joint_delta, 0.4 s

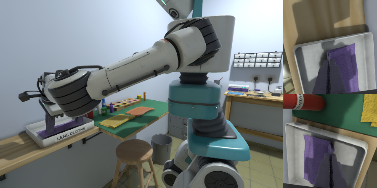R joints 86 -7 -109 59 69 -60 3, 612 84 48, 46 6 -88, -85 30 -43, 3. L joints 63 34 -65 73 60 -67 -74, 657 216 47, 41 -14 -90, 85 -30 43, 3. Torso joints 327. Base. Camera 71 628 336, 31 -93 -21, -95 -31 -1

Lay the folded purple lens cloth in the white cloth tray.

R494492478500501512517501 L484508496511492510507501
